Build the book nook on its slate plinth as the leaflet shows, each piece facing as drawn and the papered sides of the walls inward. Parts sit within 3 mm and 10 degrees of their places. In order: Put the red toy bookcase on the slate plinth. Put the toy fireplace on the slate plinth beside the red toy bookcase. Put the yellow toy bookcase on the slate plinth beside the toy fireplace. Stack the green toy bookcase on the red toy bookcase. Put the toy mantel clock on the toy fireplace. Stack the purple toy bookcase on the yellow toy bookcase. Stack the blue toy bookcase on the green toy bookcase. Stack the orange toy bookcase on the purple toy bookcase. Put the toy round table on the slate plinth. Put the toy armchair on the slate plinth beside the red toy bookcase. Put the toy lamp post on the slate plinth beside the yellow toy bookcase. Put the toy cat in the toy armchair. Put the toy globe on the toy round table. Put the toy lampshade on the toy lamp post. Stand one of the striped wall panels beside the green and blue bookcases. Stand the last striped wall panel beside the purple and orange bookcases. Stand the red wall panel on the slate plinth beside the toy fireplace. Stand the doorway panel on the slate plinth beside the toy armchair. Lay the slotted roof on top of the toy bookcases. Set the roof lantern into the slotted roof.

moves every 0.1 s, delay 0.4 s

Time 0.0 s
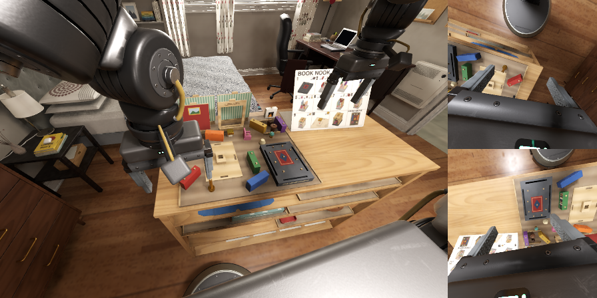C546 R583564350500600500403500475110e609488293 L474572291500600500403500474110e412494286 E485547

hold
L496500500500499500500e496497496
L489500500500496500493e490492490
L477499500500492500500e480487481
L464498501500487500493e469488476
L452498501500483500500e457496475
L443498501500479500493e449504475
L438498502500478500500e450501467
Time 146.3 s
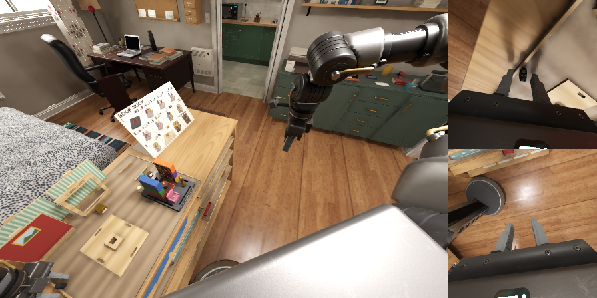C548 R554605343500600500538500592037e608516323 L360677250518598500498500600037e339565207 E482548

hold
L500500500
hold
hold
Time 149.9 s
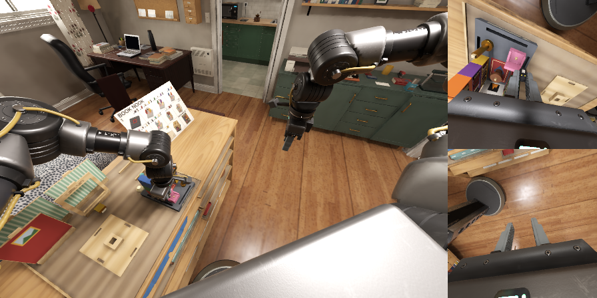C548 R554605343500600500538500592037e608516322 L439656322483598504473499404014e404552303 E482548

L500504500
hold
L500500499
hold
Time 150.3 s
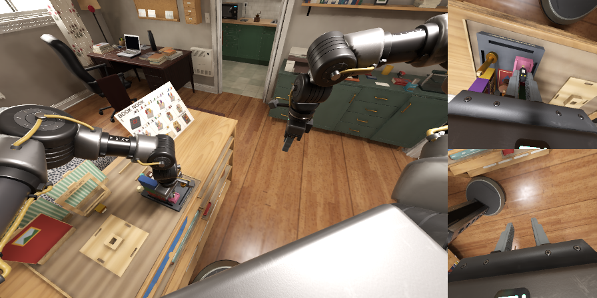C548 R554606343500600500538500592037e608516323 L440662325484598506462500408014e407556304 E482548

hold
hold
hold
hold
hold
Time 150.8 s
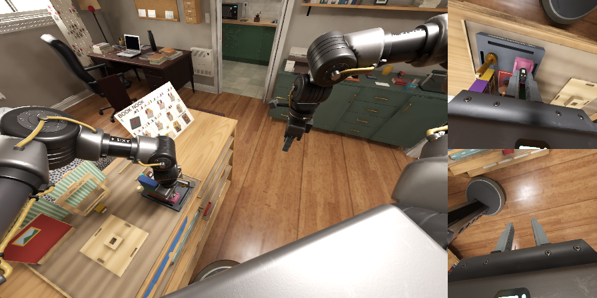C548 R554606343500600500538500592037e608516323 L440663325484598507462500408014e407557304 E482548

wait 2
L500501500
L500503500500501500500
L500505500
L500505500
L500505500
L500506500
L500506500
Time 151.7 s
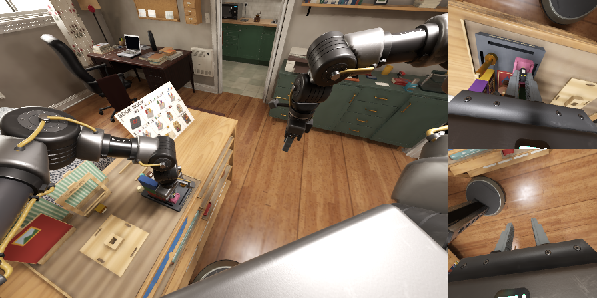C548 R554606343500600500538500592037e608516323 L440664325484598507462500408014e407557304 E482548

L500504500
L500502500
hold
hold
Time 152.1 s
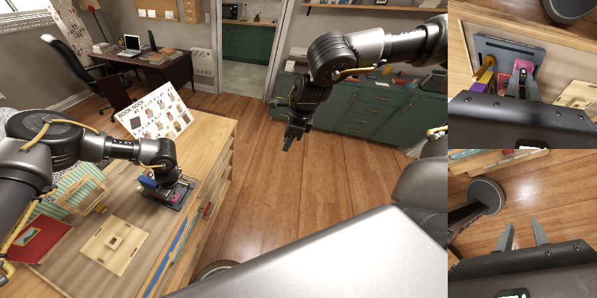C548 R554606343500600500538500592037e608516323 L440666325484598507461500408014e408559304 E482548

hold
L500500500500500500516
hold
hold
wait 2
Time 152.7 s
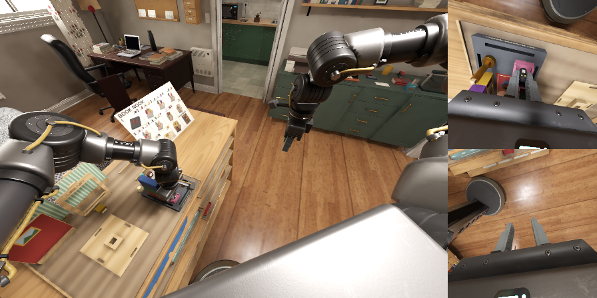C548 R554606343500600500538500592037e608516323 L440667325484598507461500408014e408560304 E482548

L500498499
L500494499
L500488500
L500482500
L500473500
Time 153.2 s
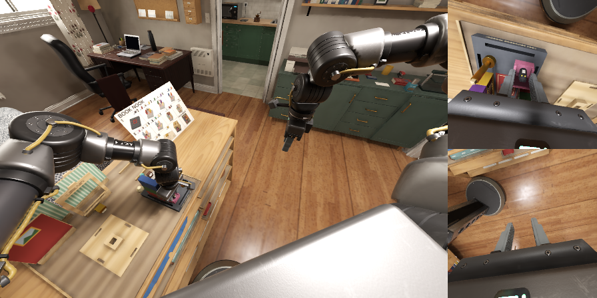C548 R554606343500600500538500592037e608516323 L440667325484598507461500408030e408560304 E482548

L499463500
L498455501500498499500
L494452503500495499504
L487456508499487499500
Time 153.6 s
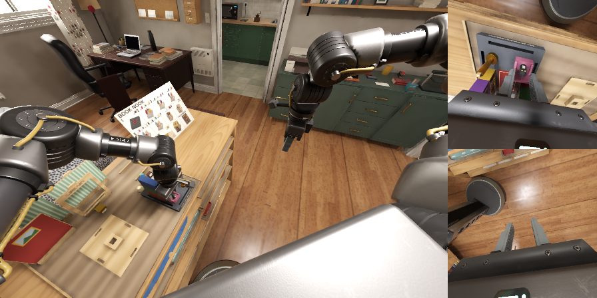C548 R554606343500600500538500592037e608516323 L440661325484598507461500408030e407556304 E482548

L478463514499479498509
L468472520499470497500
L462480525499464496505
L458488527500460496500
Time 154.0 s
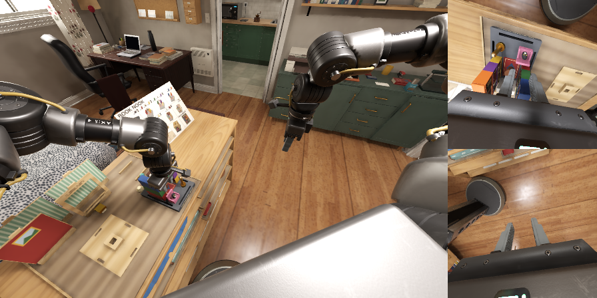C548 R554606343500600500538500592037e608516323 L438641327484599506469501405034e402541302 E482548

L458495527501459496500
L460508525502461496500
L461522525502463497500
L462538525502463497500
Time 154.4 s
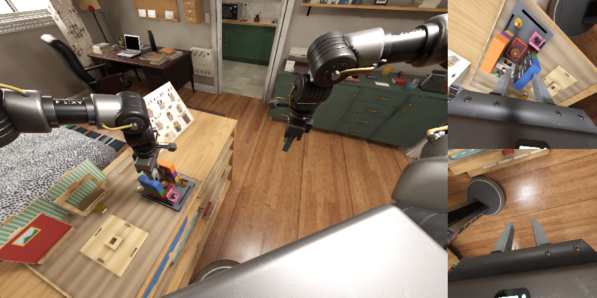C548 R554606343500600500538500592037e608516323 L426632335488599499508500400044e396537298 E482548

L463547525503464498503
L464552523503465498500
L466551522504467499500
L472545518504473499500
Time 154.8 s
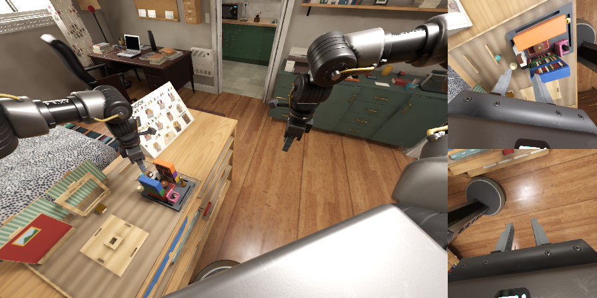C548 R554605343500600500538500592037e608516323 L410637345495600496559500419044e390543297 E482548

L480537514503480500500
L489525508502489500500
L496515505501495501500
hold
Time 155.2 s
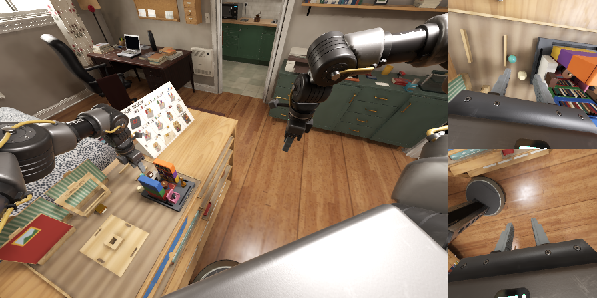C548 R554606343500600500538500592037e608516322 L395659355500600498592499460047e396565299 E482548

L500502501
hold
L500500500501500500500
L500500500
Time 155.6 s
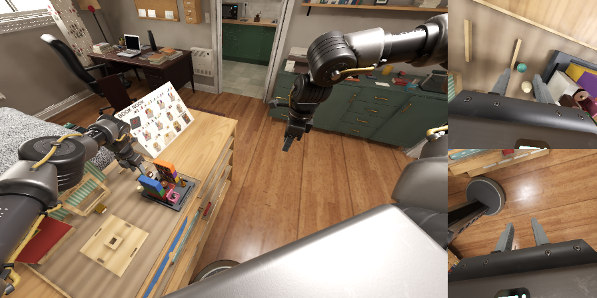C548 R554606343500600500538500592037e608516323 L391666357500600499596499471047e402573301 E482548

L500500500
hold
hold
L500503500e500502501
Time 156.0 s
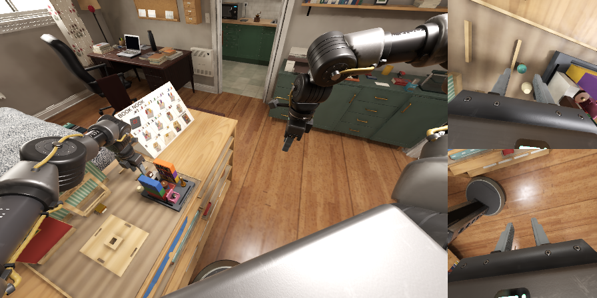C548 R554606343500600500538500592037e608516323 L391666357500600500596500471047e402573301 E482548

L499506500
L499510499
L499513500
R500500500 L500517500
L500517500
L500513500
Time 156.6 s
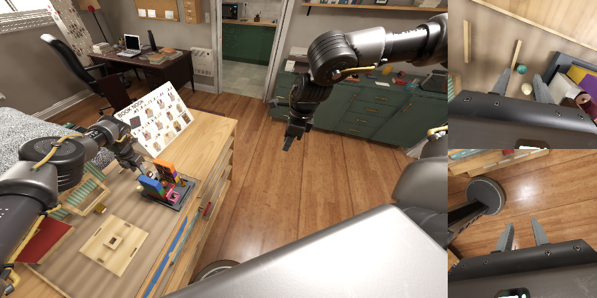C548 R554605343500600500538500592037e608516322 L391667357500600500596500471047e402573301 E482548

L499508500
hold
L500501500
hold
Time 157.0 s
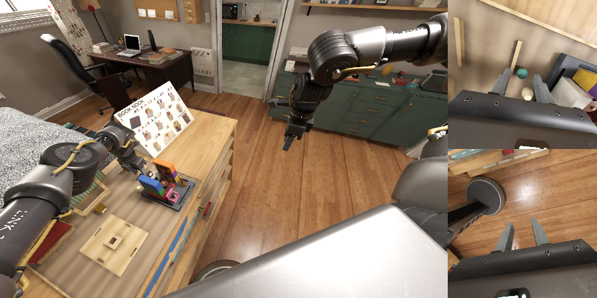C548 R554605343500600500538500592037e608516322 L391673357500600500596500471047e407579301 E482548

L500500500500500500460
L500500500499500500460
L500500500500500500460
L500500500500500500466
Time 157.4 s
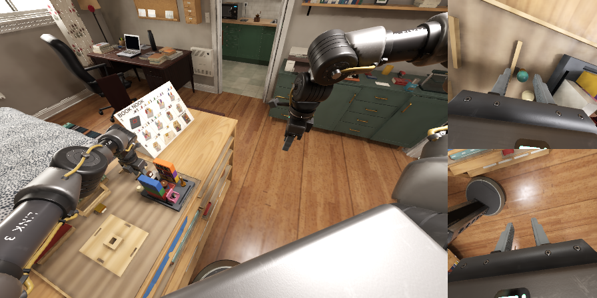C548 R554605343500600500538500592037e608516322 L391675357500600500596500471047e409581301 E482548

hold
hold
hold
hold
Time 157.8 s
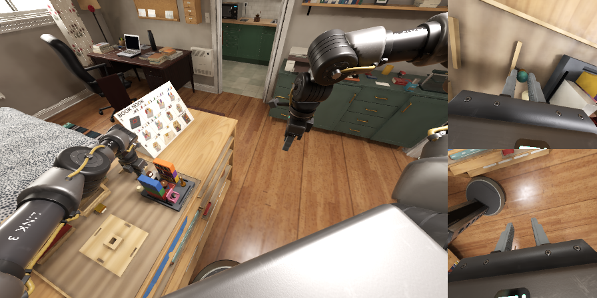C548 R554605343500600500538500592037e608516322 L391675357500600500596500471022e409582300 E482548

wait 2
L500497499
L501492499500498500500
L505482497500493500500
L510471494500488500500
L516457492500481500500
L520446490500475500500e459459491
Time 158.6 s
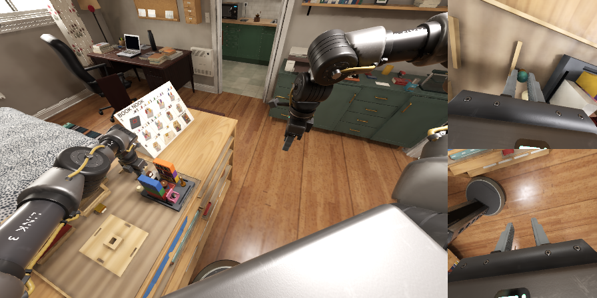C548 R554605343500600500538500592037e608516322 L391675357500600500596500471022e409582301 E482548

L523441488500470500500e469452491
L526440486499468499500e480448493
L528446485499466499500e489450495
L529454485499464499500e498455497
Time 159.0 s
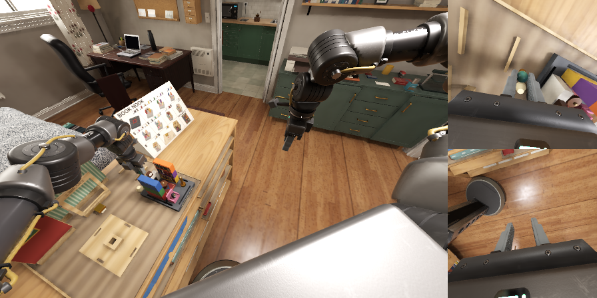C548 R554605343500600500538500592037e608516322 L396661355500600501600500491022e393568298 E482548

L529470484499462500500e503466499
L530484483498461499500e507476501
L531496484499461499500e508487503
L530505484499461499500e505501503
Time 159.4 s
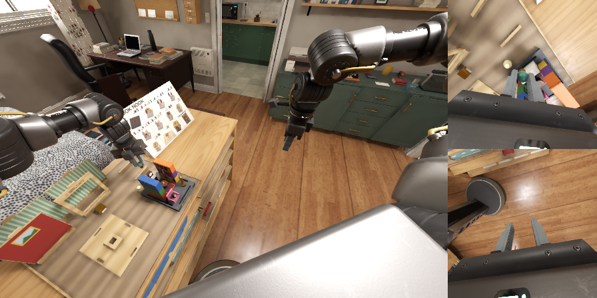C548 R554605343500600500538500592037e608517323 L406639350500600501594500535022e386549295 E482548

L527513486500466500500e506506504
L522519489499473500500e507509505
L514525493499482500500
L507529496500490500500
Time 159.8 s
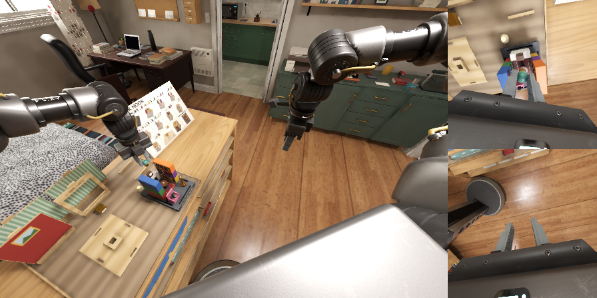C548 R554605343500600500538500592037e608516322 L417633345500600500568500574022e388541295 E482548

L503532498
L501531499501499499500
L500528500
L499524500500500500500
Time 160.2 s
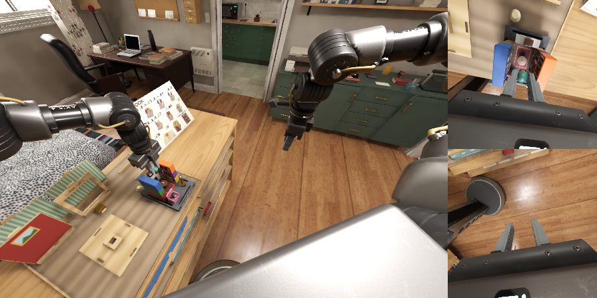C548 R554605343500600500538500592037e608516322 L426641340500600499533501594022e391548298 E482548

L500516500
L500510499
L500505500
hold
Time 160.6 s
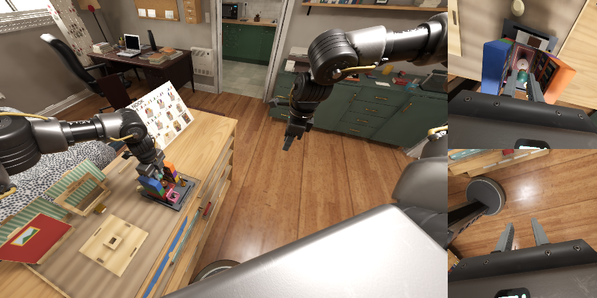C548 R554605343500600500538500592037e608516322 L426652340500600500531500595022e391554298 E482548

hold
hold
hold
hold
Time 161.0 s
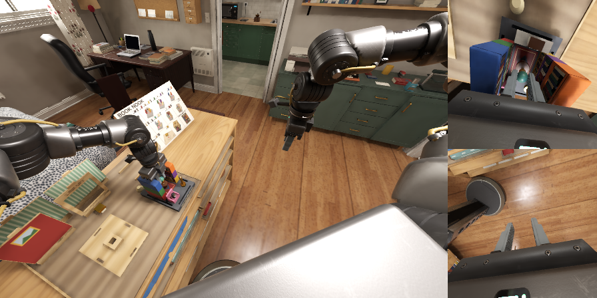C548 R554605343500600500538500592037e608516322 L426657340500600500531500595022e392558298 E482548

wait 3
L499501500
L499503500
L499506500
L499506500
L500505500
L500504500
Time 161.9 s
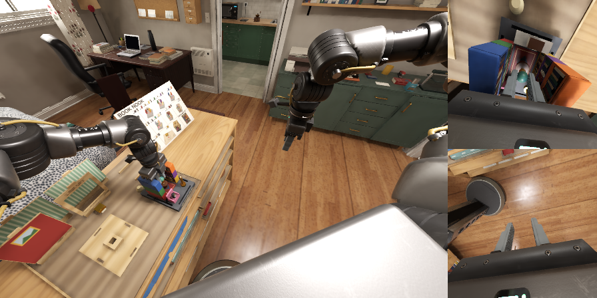C548 R554605343500600500538500592037e608516322 L426657340500600500531500595022e392558299 E482548

hold
hold
hold
L499503499500488500500
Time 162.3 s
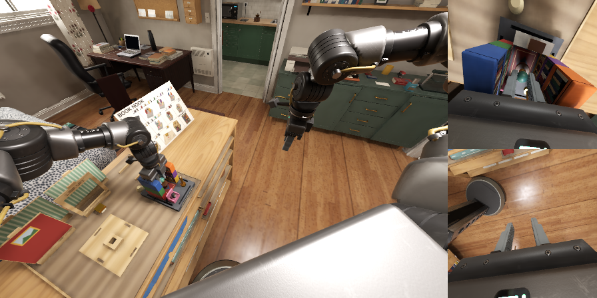C548 R554605343500600500538500592037e608516323 L426659340500600500531500595022e393560299 E482548

L499503499500478500500
L499503499500481500500
hold
hold
hold
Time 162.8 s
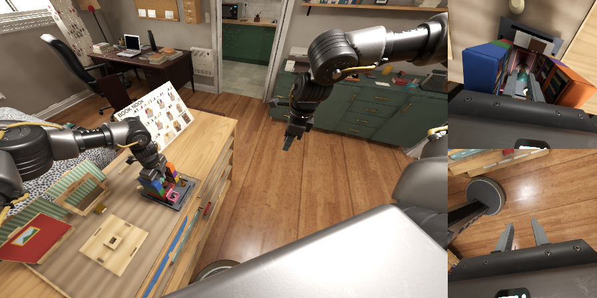C548 R554605343500600500538500592037e608516323 L426659340500600500527500596022e392560299 E482548

L500503500500488500500
L500503499500478500500
L499503499500481500500
hold
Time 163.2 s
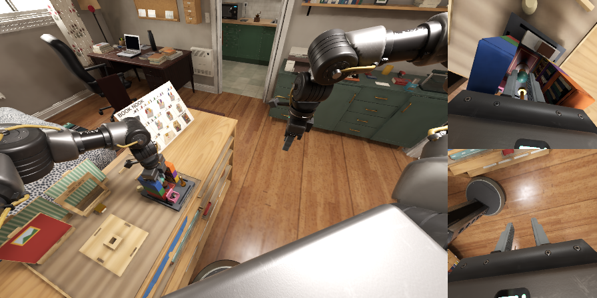C548 R554605343500600500538500592037e608516323 L426659340500600500510500599022e392561298 E482548

hold
hold
L500503499499488500500
L500503499499478500500
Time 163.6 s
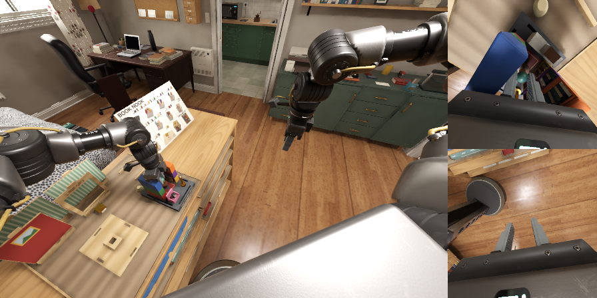C548 R554605343500600500538500592037e608516323 L426659340500600501490499600022e391563298 E482548

L500503499500481500500
L499501500500492500500
L500500500
hold
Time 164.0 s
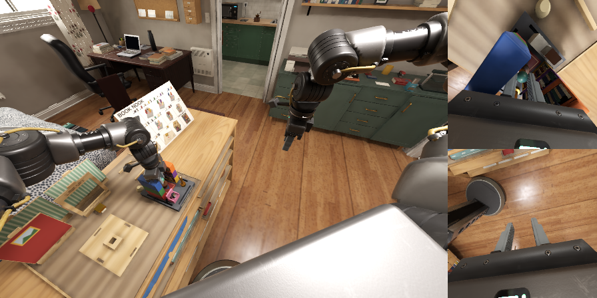C548 R554605343500600500538500592037e608516322 L426659340500600500484500599022e391563298 E482548

hold
hold
L500501500
hold
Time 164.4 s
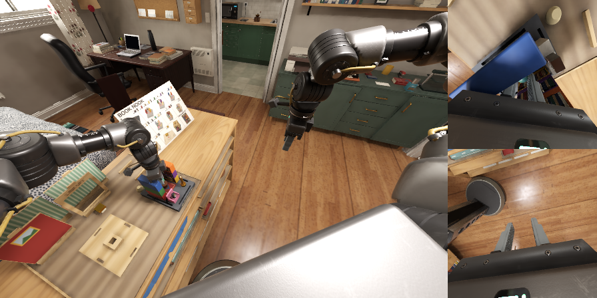C548 R554605343500600500538500592037e608516322 L426660340500600500468500595022e391565297 E482548

L500502500
L500502500
hold
hold
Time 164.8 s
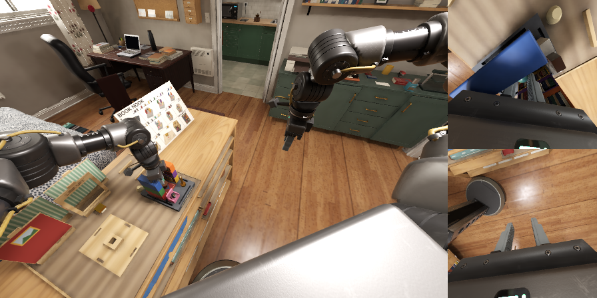C548 R554605343500600500538500592037e608516322 L426660340500600500468500595022e391565297 E482548

hold
L500500499500500500510
L500500499500500500509
hold
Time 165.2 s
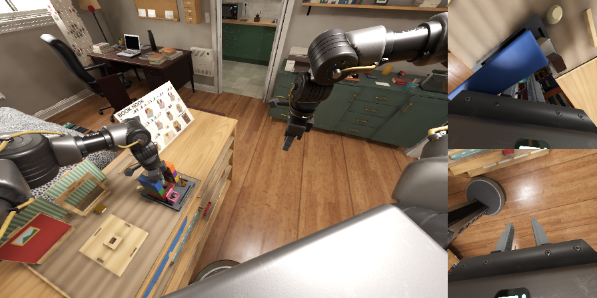C548 R554605343500600500538500592037e608516322 L426660340500600500468500595022e391566297 E482548

hold
hold
L500498500
L500495500
L500490500
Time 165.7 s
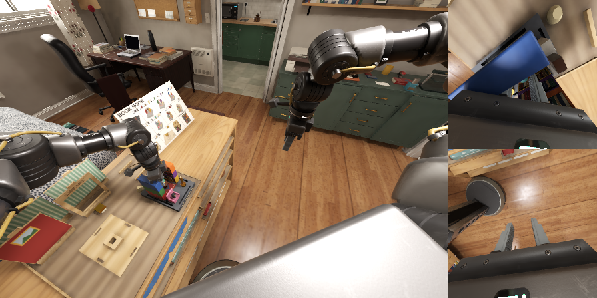C548 R554605343500600500538500592037e608516322 L426660340500600500468500595031e391566297 E482548

L500486500
L500481500e498482500
L499479500e499476501
L499478500e499477501
L500478500e498483500
